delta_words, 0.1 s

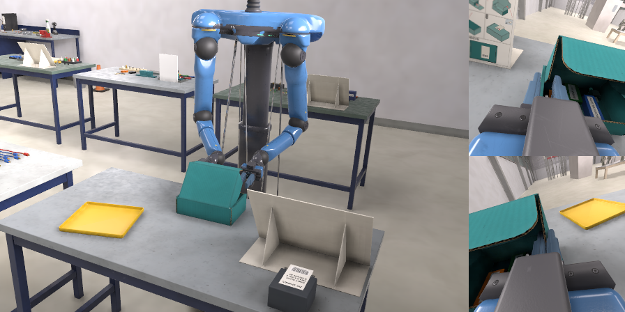R -156 764 1813, -46 7 -89, -88 6 46, 6. L 66 761 1754, -37 19 -91, -93 -1 38, 24. Base. Camera 894, 1 34 94, 100 -4 0

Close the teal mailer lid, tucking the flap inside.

R down 1 near 1 tipaway 0 close 6 L right 9 up 3 away 2 tipaway 4 cw 1 tipright 2 B500500500
